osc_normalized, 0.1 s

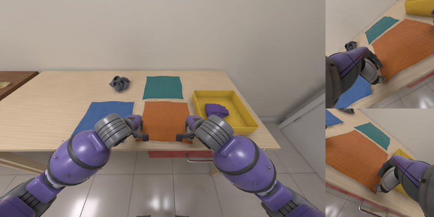R 416 -116 852, 1 1 -100, 100 -5 1, 31, tips 15 24 124, 21 70 126, 4 71 125, -13 70 122. L 424 110 845, 0 0 -100, -100 5 0, 28, tips 15 -25 124, 21 -68 125, 4 -68 125, -13 -69 121. Base. Head 0 48. Camera 172 0 1290, 67 0 -74, 0 -100 0

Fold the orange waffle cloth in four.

[0.000, 0.001, -0.043, 0.000, 0.000, 0.000, 0.46, -0.001, -0.001, 0.006, 0.000, 0.000, 0.000, 0.000, 0.000, 0.000, 0.000, 0.000, 0.000, -0.003, 0.001, -0.030, 0.000, 0.000, 0.000, 0.42, 0.000, 0.000, 0.000, 0.000, 0.000, 0.000, 0.000, 0.000, 0.000, 0.000, 0.000, 0.000, 0.000, 0.000, 0.000, 0.000, 0.000]
